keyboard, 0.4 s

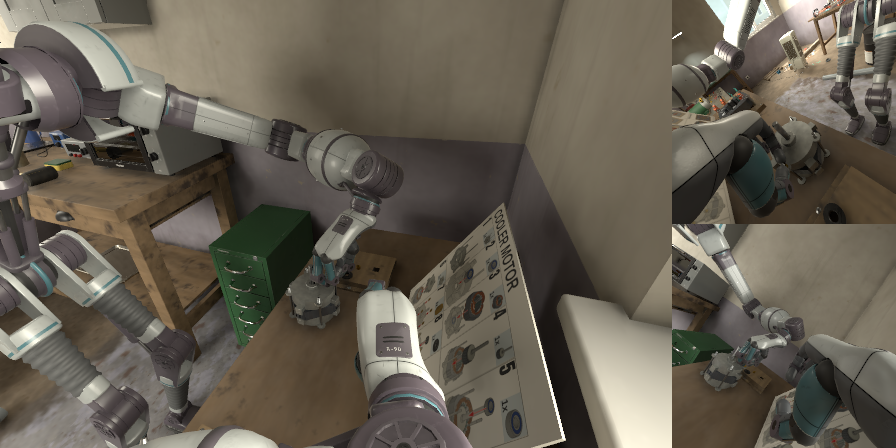R 46 365 295, 7 82 56, 10 -57 82, 19, tips 24 31 133, 25 86 135, 8 54 93. L -17 460 531, 1 100 0, 68 -1 73, 0, tips 25 -45 132, 28 -72 135, 9 -55 80. Base. Camera 535, -2 51 86, 100 4 0

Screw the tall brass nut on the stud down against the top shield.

L> r1 s1 z3 thumb 0 2 0 index -1 -3 0
